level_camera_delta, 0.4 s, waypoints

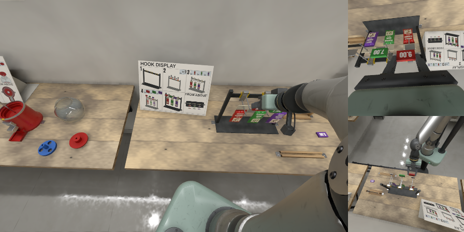R 342 452 357, 2 84 54, -100 0 3, 51. Base. Camera 773, 0 83 56, 100 0 0

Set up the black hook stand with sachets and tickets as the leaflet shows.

R486500512500500500489 B500500500
